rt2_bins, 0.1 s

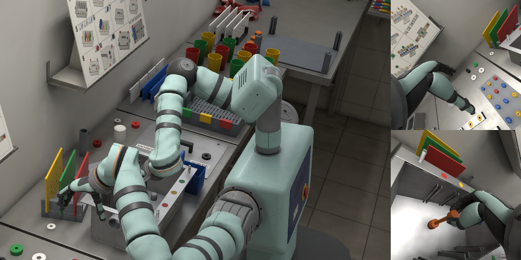R 379 30 121, 3 -1 -100, 82 -57 3, 13, tips 13 27 104, 20 53 105, 5 54 105. L 382 340 280, 0 0 -100, -100 0 0, 81, tips 13 10 103, 18 -89 104, 3 -90 105. Base. Camera -190 1382 1256, 25 -81 -53, -93 -36 11

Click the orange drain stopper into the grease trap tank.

0 128 128 125 128 128 128 255 128 128 128 128 128 128 128 128 128 128 128 128 128 128 128 0 128 128 128 128 128 128 128 128 128 128 128 128
